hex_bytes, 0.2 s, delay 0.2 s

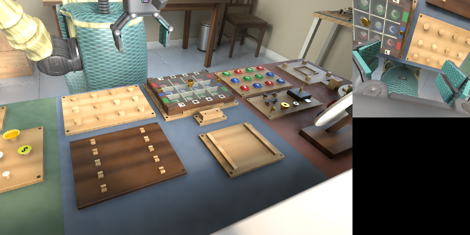R -75 224 594, 0 100 0, -91 0 -42, 112. Camera 381, 4 61 79, 100 -7 0

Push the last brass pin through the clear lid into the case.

done
